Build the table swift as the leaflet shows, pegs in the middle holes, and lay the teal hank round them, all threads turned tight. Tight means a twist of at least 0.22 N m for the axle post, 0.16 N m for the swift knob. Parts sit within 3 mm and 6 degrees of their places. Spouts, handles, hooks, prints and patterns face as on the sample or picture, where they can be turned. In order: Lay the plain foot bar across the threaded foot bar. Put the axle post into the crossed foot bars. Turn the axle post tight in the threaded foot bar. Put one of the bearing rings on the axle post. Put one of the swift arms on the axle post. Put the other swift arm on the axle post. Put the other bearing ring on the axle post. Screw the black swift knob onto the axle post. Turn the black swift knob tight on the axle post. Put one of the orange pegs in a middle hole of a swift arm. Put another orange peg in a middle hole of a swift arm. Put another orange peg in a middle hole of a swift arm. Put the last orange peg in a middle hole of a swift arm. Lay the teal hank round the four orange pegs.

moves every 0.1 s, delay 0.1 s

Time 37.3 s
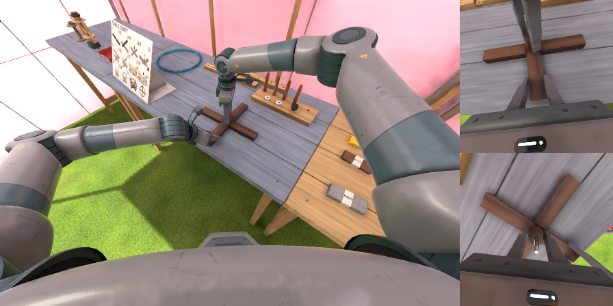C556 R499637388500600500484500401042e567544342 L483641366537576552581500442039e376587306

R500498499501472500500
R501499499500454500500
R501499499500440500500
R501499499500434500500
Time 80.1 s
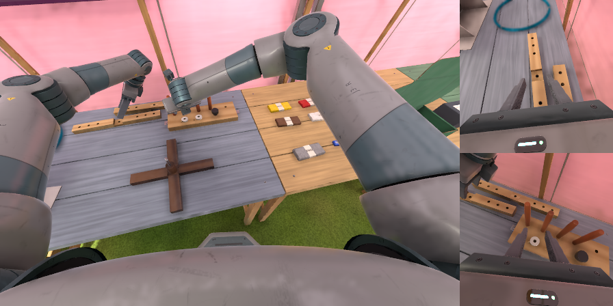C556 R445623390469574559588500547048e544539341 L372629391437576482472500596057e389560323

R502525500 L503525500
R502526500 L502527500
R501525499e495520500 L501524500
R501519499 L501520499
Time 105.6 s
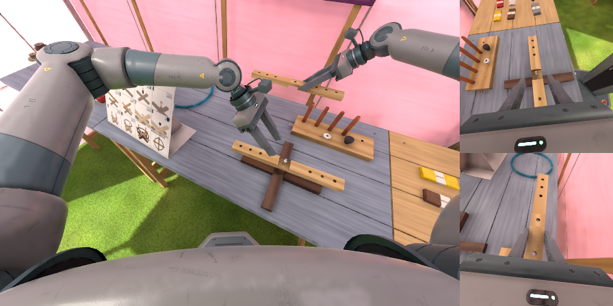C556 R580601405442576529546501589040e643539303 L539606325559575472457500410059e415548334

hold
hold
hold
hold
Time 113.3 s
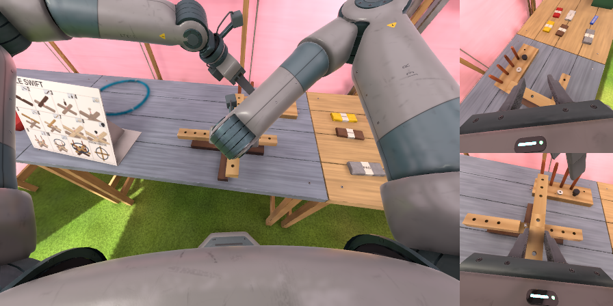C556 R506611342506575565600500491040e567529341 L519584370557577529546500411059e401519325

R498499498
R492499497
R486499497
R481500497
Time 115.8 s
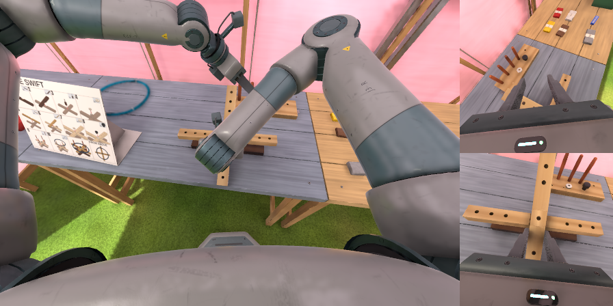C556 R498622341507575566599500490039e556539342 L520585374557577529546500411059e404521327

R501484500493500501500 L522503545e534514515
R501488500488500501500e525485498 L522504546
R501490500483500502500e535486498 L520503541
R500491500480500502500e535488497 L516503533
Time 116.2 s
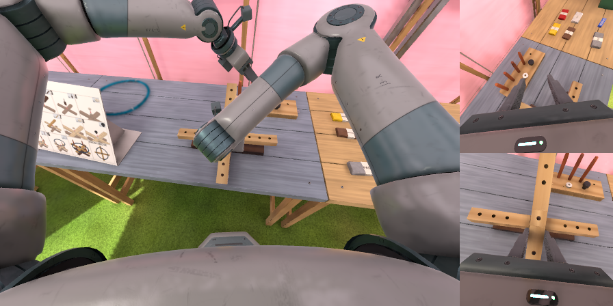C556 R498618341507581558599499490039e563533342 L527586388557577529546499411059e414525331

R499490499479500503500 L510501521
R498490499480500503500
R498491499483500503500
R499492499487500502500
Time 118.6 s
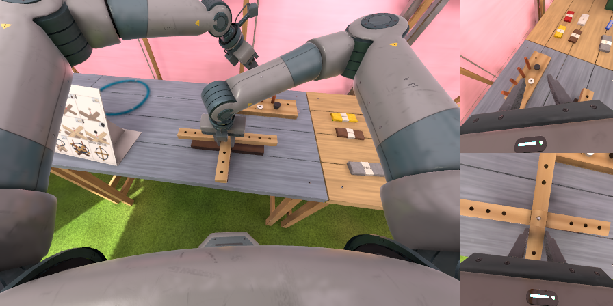C556 R497624341503596528600499491039e575538341 L530586395557577529546500411059e418527333

hold
hold
hold
R500500499500500500520
hold
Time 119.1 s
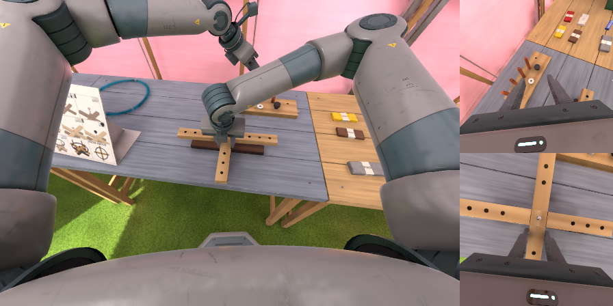C556 R497625341503596528600500491039e575538341 L530586395557577529546500411059e418527333

hold
hold
R500499499
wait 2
R500489494 L503506503500501500488
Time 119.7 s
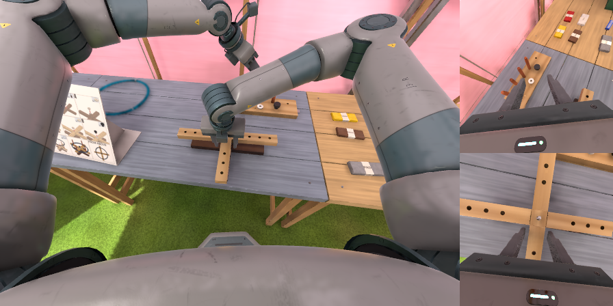C556 R497625341503596528600499491059e575539341 L530586395557577529546500411059e418527333

R500480491 L506514508
R503470491500498500500 L512527515501502499500
R508466497499497500500 L516536521501503499500
R519465511497495500500 L519545526501504498500
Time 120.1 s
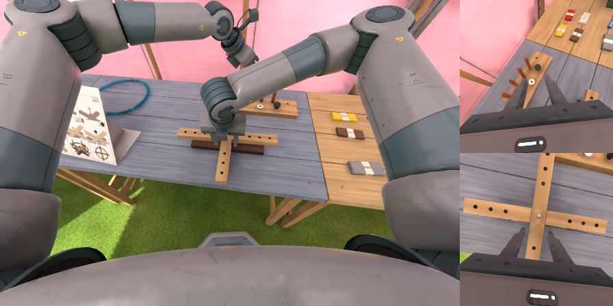C556 R498617339503596528600499492059e576534340 L533593400558577528544500410047e423533335

R529467526496493500494 L521549528501504498500
R538472539495492500500e556487485 L521551528501503498500
R542477547494491500500e555492484 L520550526502503498500
R544482550494491500500 L515547520502503498500
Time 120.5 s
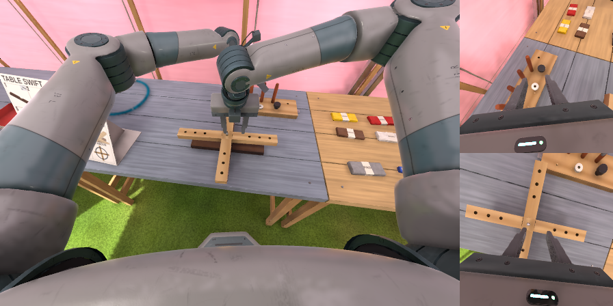C556 R508608350501597523600499500053e591529336 L540610409561575526540499408047e433549337

R545486552495491500500 L510543513
R545490552495491500500 L504534506
R546493553495490500500 L502525502
R546496553495490499500 L500514500
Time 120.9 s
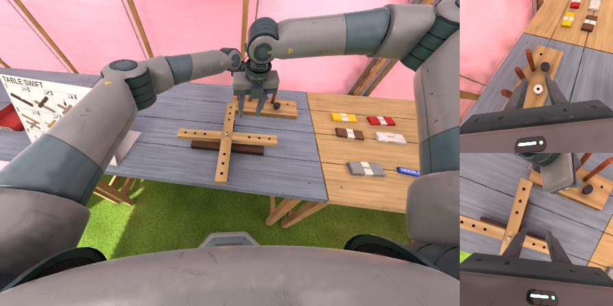C556 R521606365499599517600500509053e602530332 L542622413562574525538499408047e439558337

R546498553495490499500
R546501553496491499500
R546503553496491499500
R546506553496491498500
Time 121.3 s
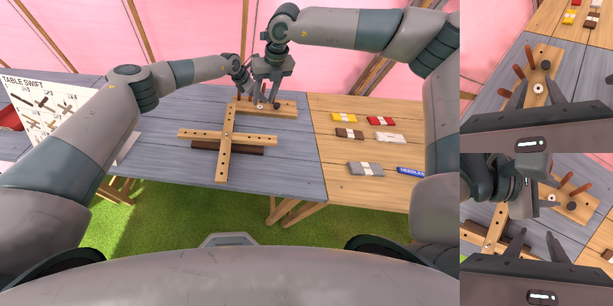C556 R538606384498600510598500521053e610534329 L542625413562574526538500408047e440561337

R545510552496490498500
R544514551496490498500
R543518549496491498500
R537523542496492498500
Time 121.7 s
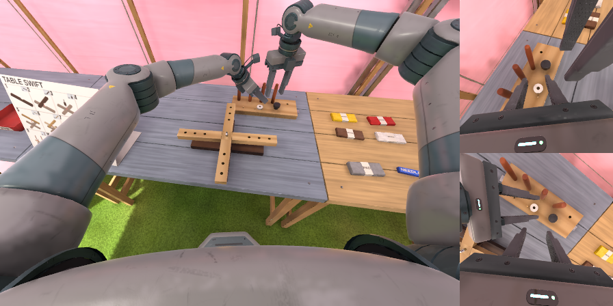C556 R553610402498600503595501531053e606538332 L542625413562574526538500408047e439561337

R529528533497493498500
R518528521498495498500
R509525510
R503516503
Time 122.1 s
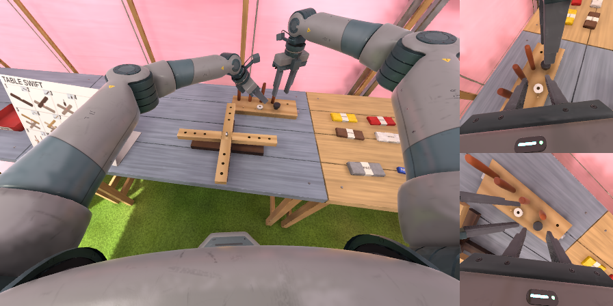C556 R560618410499600499593501537053e601543334 L542625413562574526538500408047e439561336

R500508500501499499500
hold
hold
hold
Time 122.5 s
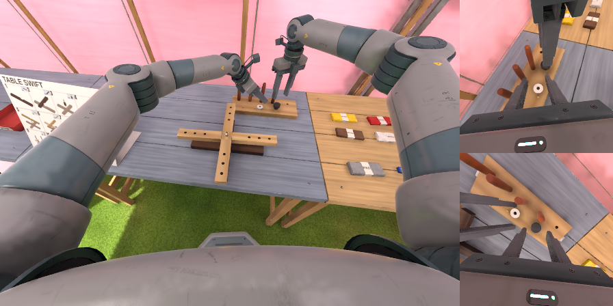C556 R561621411500600500592500538053e600546335 L542625413562574526538500408047e439560336

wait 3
R499498498
L498498498
R498498498
hold
hold
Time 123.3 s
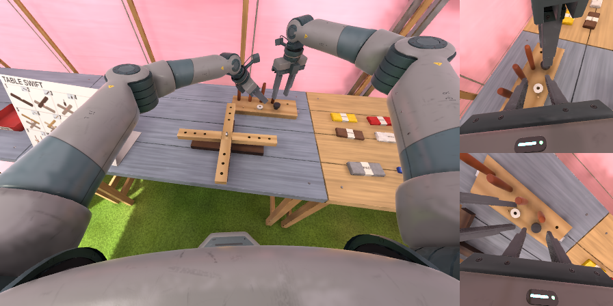C556 R560621411500600500592500538053e600545335 L542625413562574526538500408047e439560336

hold
hold
R499506499 L499507498500501500500
R499514499 L499515498
R499523498 L499523498
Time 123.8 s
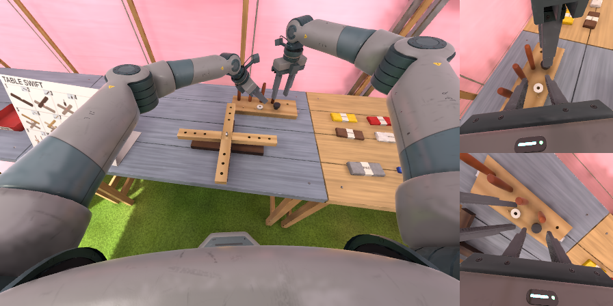C556 R560623411500600500592500538053e600546335 L542626413562574525538500407047e440562336

R499528499 L499526499
R499527499 L499524499
R499523499 L499519498
R499519498 L499512498
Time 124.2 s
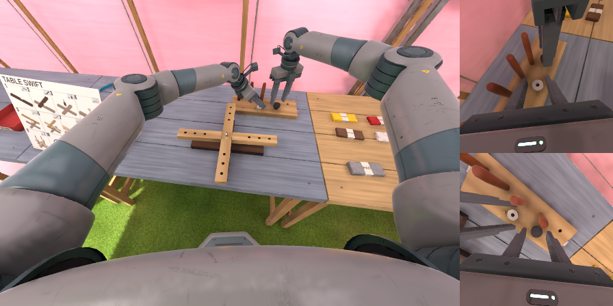C556 R560632411500600500592500538053e599551335 L542635413562574525537500407047e441567335

R499515498 L499505498
R499510498
hold
hold
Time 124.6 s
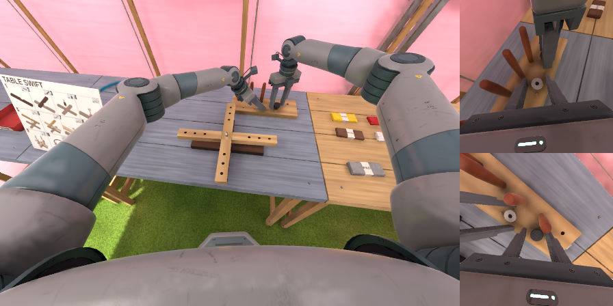C556 R560636411500600500592500538053e599554335 L542636413562574525538500407047e441568335

hold
R499498499500500500460 L499498498500500500460
R499498499500500500460 L499498498500500500460
R499498499500500500465 L499498499500500500460
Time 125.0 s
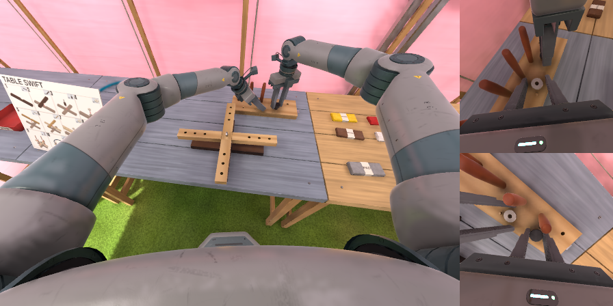C556 R560636411500600500592500538034e598554335 L542636413562574525538500407028e442568335

L499499499501500500490
L499499499501500500490
L499499498500500500490
hold
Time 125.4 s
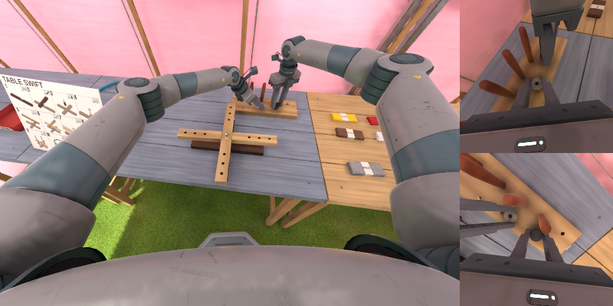C556 R560636411500600500592500538034e598554335 L542636413562574525537500407028e441568335

hold
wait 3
R499492498 L498487498500499500500
R499486498e497491501 L496476496501498500500
R500480498 L485465488501494500500
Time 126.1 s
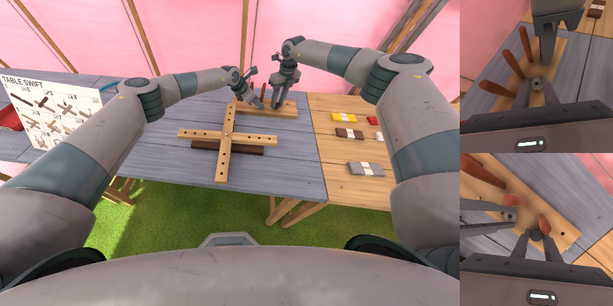C556 R560635411500600500592500538034e599553335 L542635412562574525538500408028e440566336

R500480498 L473462476500491500500
R500485499 L459465465500489500500
R499491499 L452470457499488499500
L448474453499487499500
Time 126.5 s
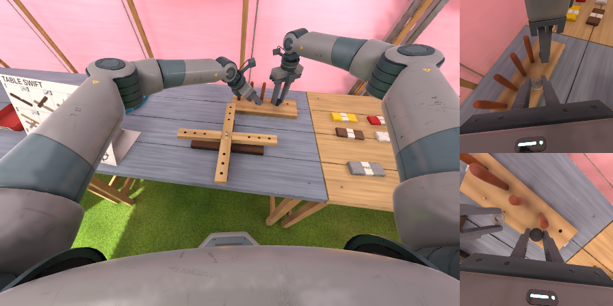C556 R560629411500600500592500538034e599549335 L533623406559574532547501412028e423550336

L446476451499487499500
L446476450499487500500e441471481
L446476450499487500500e442478478
L446475451499486500500
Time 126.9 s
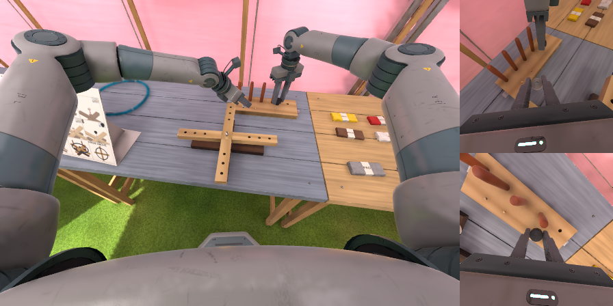C556 R560629411500600500592500538034e599549335 L518617393555574540558501419028e408541332

L446476451499486500500
L446477453499486500500
L448480455500487500500e455494473
L455489461500488500500
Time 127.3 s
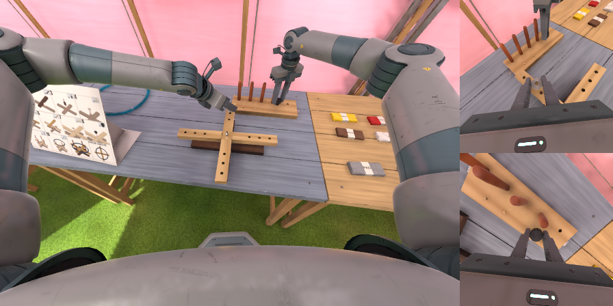C556 R560629411500600500592500538034e599549335 L499608376547574548571500430028e386537321

L463500468500490501500
L476511479499493501500
L487516489
L495513495
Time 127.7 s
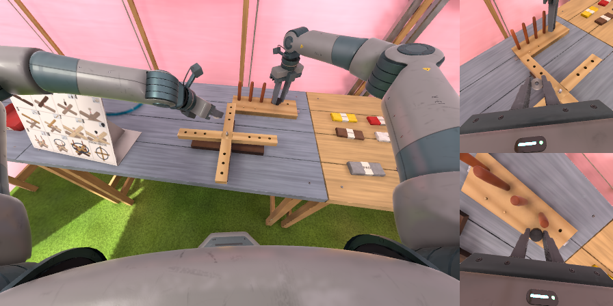C556 R560629411500600500592500538034e599549336 L488608366542574553578500438028e378540317

L498507498500499500500
hold
hold
hold
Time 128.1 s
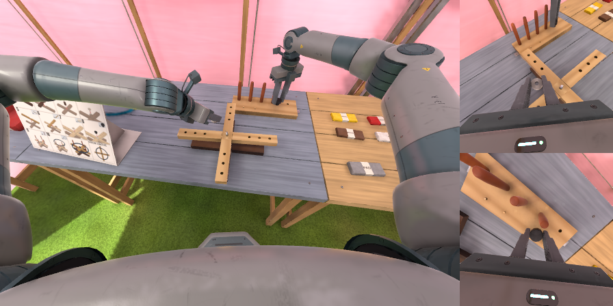C556 R560629411500600500592500538034e599549335 L487611365541574553579500439028e378541316

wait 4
L501500499
hold
hold
hold
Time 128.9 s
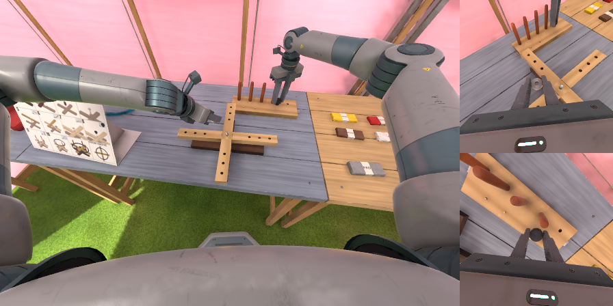C556 R560629411500600500592500538034e599549335 L487611366541574553579500439028e378542317

L507499492
L514500485e513501509
L521500478
L523500475
L523501475
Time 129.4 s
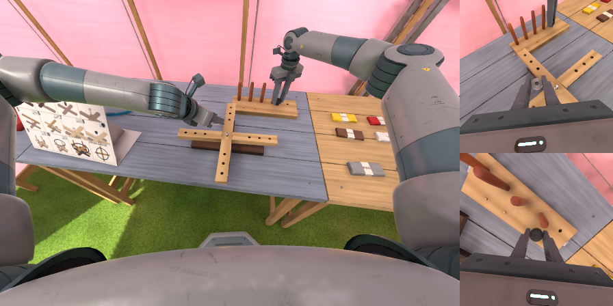C556 R560630411500600500592500538034e599549335 L492612361541574553579500439028e383543320

L520501477
L517502482
L512502486e513503507
L508503491
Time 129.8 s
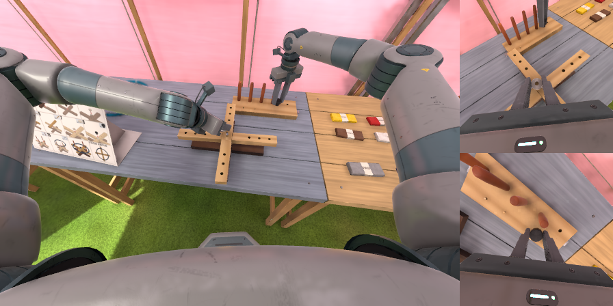C556 R560630411500600500592500538034e599549335 L498613355541574553579500439028e388546323

L504503494
L502505496
R500498499 L501508497
L500513498
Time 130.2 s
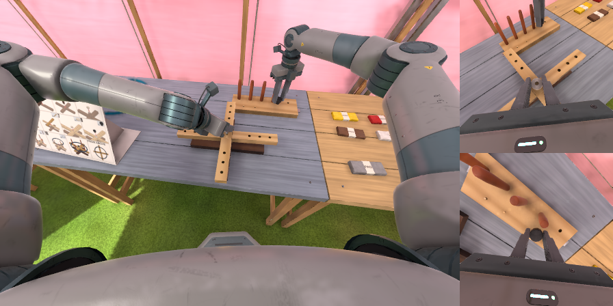C556 R560627411500600500592500538034e599548335 L500612353541574553579500439028e389543324

L500515499
L500514499
L500511499
L500508499
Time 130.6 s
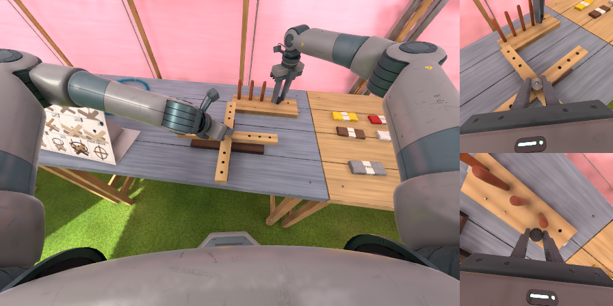C556 R560627411500600500592500538034e599548335 L500616353541574553579500439028e390548324

L500508499
hold
hold
R500498498
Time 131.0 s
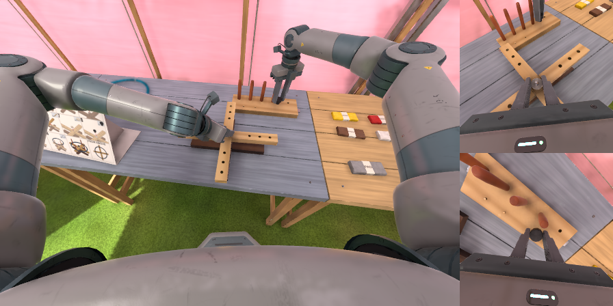C556 R560628411500600500592500538034e599548335 L500618353541574553579500439028e390549324

hold
L500500499500500500522
hold
hold
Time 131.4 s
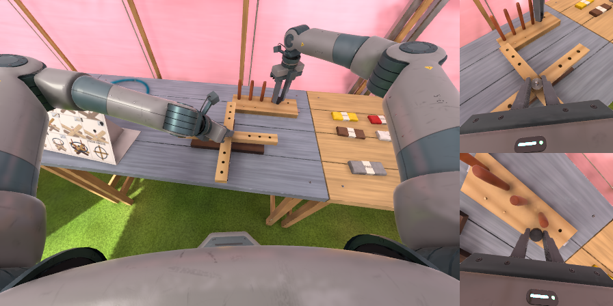C556 R560627411500600500592500538034e599548335 L500618353541574553579500439048e390550324

hold
hold
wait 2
R496497495500496500500 L497491495
R492495491500492500500 L494483492500501500500
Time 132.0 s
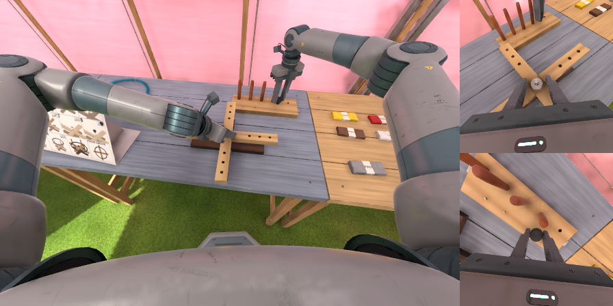C556 R560627411500600500592500539034e599548335 L500618353541574553579500439050e389549324

R486492486500486500500 L490476489500506500500
R481490481500482500500 L486475489500512501500
R478489478500478500500 L479480493500518501500e461470473
R476489476500476500500 L474485497499521501500e458468468
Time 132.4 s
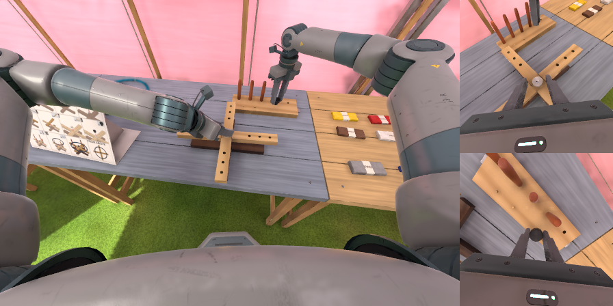C556 R555625406500600500584500555034e601546334 L496611350546575548572500431050e382542319

R475489476500476500500 L469491501499523500500e458468464
R475488476500476500500 L468493503499523500518
R477489477499477500500 L468495505500523500500
R478489477499477500500 L469495505500522500500
